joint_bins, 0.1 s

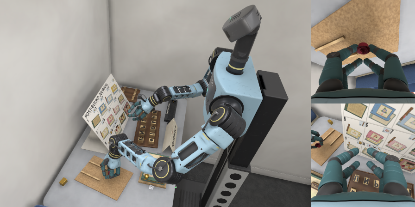R joints -1 25 -34 118 1 -56 115, 483 -82 197, 71 27 -65, 36 -93 0, 16, tips 19 -16 131, 19 16 131, -19 16 131, -19 -16 131. L joints 36 26 -59 71 28 -76 4, 518 223 54, 18 21 -96, -79 61 -1, 19, tips 18 18 131, 19 -18 131, -19 -9 128, -19 9 128. Torso joints 809. Base. Camera 254 830 1083, 9 -76 -64, -98 -19 9

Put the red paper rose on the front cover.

128 128 128 128 128 128 128 38 128 128 128 128 128 128 128 128 128 128 128 128 119 141 128 153 122 134 132 9 128 128 128 128 128 128 128 128 128 128 128 128 128 128 128 128
